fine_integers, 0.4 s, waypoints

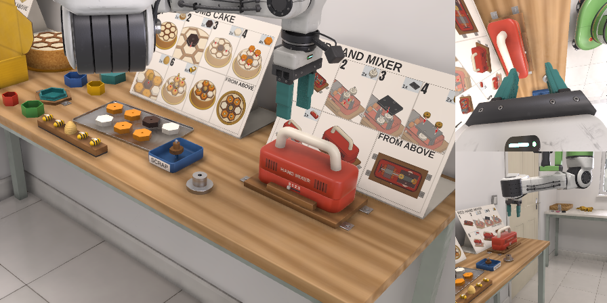R 742 -26 237, 0 0 -100, -100 -2 0, 56. Base. Camera -162 -635 722, 67 57 -48, 66 -75 3
74221,-2632,23654,22413,-22005,76,5581,0,0,0

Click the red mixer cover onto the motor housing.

done
